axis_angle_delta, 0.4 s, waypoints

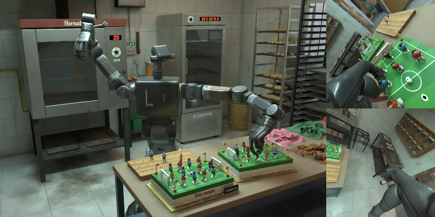R 376 -333 591, 0 0 -100, 100 0 0, 96, tips 15 -12 123, 21 106 124, 4 106 125, -13 107 122, -28 104 102. L 490 577 117, 16 8 -98, -37 93 2, 7, tips 15 -35 124, 24 -56 126, 6 -57 125, -10 -43 56, -22 -42 51. Base. Camera 1995 283 756, -96 -12 -26, -12 99 -1

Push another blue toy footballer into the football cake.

left position: -0.1 0.0 -0.7; rotation: 0.69 -0.50 0.52 0.1; gripper: 0.0; thumb: 0.1 -1.7 -0.6; index: -0.2 0.8 -0.3; middle: -0.1 0.7 -0.3; ring: 0.0 0.0 0.0; little: 0.1 0.0 0.0
base: 0.0 0.0 0.0
